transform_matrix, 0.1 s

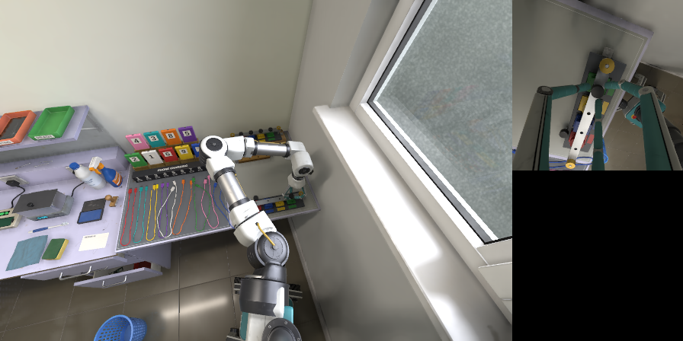R -64 -562 66, -1 0 -100, -12 99 0, 33, tips 0 -23 199, 21 10 200, -18 13 199. Base. Head -84 56. Camera 74 -82 1003, 6 -55 -83, -99 -11 0
matrix: -0.993 -0.121 -0.006 -0.064 -0.121 0.993 0.001 -0.562 0.005 0.002 -1.000 0.066; gripper: 0.033; thumb: 0.000 -0.023 0.199; index: 0.021 0.010 0.200; middle: -0.018 0.013 0.199
base: 0.000 0.000 0.000
head: -1.463 0.978

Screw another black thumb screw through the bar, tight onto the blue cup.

matrix: -0.993 -0.121 -0.006 -0.064 -0.121 0.993 0.001 -0.563 0.005 0.002 -1.000 0.068; gripper: 0.034; thumb: 0.000 -0.024 0.200; index: 0.021 0.011 0.200; middle: -0.020 0.012 0.199
head: -1.461 0.978
